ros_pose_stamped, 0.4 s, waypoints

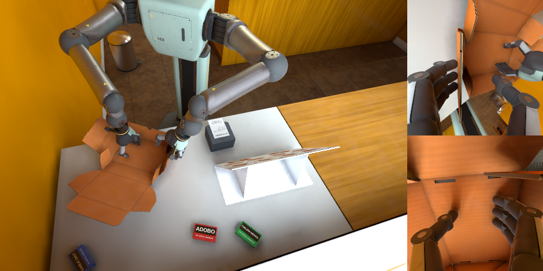R 572 -52 800, -1 0 -100, -100 -2 1, 60, tips 0 -40 145, 23 38 147, 0 38 146, -23 38 146. L 570 148 913, 3 -47 -88, 4 -88 47, 59, tips 0 39 145, 23 -38 147, 0 -38 147, -23 -38 147. Base. Camera 987 420 1713, -55 -15 -82, -32 95 4
right_pose: {position: {x: 0.5718, y: -0.0518, z: 0.8002}, orientation: {x: 0.715, y: -0.699, z: -0.002, w: 0.003}}
right_gripper: {position: 0.0599}
right_thumb: {thumb_x: 0.0000, thumb_y: -0.0396, thumb_z: 0.1448}
right_index: {index_x: 0.0230, index_y: 0.0379, index_z: 0.1465}
right_middle: {middle_x: 0.0000, middle_y: 0.0380, middle_z: 0.1465}
right_ring: {ring_x: -0.0230, ring_y: 0.0383, ring_z: 0.1464}
left_pose: {position: {x: 0.5703, y: 0.1485, z: 0.9132}, orientation: {x: 0.970, y: 0.021, z: 0.009, w: 0.243}}
left_gripper: {position: 0.0594}
left_thumb: {thumb_x: 0.0000, thumb_y: 0.0391, thumb_z: 0.1445}
left_index: {index_x: 0.0230, index_y: -0.0377, index_z: 0.1465}
left_middle: {middle_x: 0.0000, middle_y: -0.0381, middle_z: 0.1468}
left_ring: {ring_x: -0.0230, ring_y: -0.0379, ring_z: 0.1467}
base: {forward: 0.0000, left: 0.0000, turn_left: 0.000}

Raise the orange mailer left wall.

right_pose: {position: {x: 0.5710, y: -0.0520, z: 0.7856}, orientation: {x: 0.717, y: -0.697, z: -0.003, w: 0.002}}
right_gripper: {position: 0.0625}
right_thumb: {thumb_x: 0.0000, thumb_y: -0.0432, thumb_z: 0.1455}
right_index: {index_x: 0.0230, index_y: 0.0354, index_z: 0.1474}
right_middle: {middle_x: 0.0000, middle_y: 0.0367, middle_z: 0.1476}
right_ring: {ring_x: -0.0230, ring_y: 0.0408, ring_z: 0.1471}
left_pose: {position: {x: 0.5731, y: 0.0877, z: 0.9214}, orientation: {x: 0.985, y: 0.015, z: 0.005, w: 0.173}}
left_gripper: {position: 0.0595}
left_thumb: {thumb_x: 0.0000, thumb_y: 0.0393, thumb_z: 0.1441}
left_index: {index_x: 0.0230, index_y: -0.0373, index_z: 0.1465}
left_middle: {middle_x: 0.0000, middle_y: -0.0375, middle_z: 0.1460}
left_ring: {ring_x: -0.0230, ring_y: -0.0362, ring_z: 0.1466}
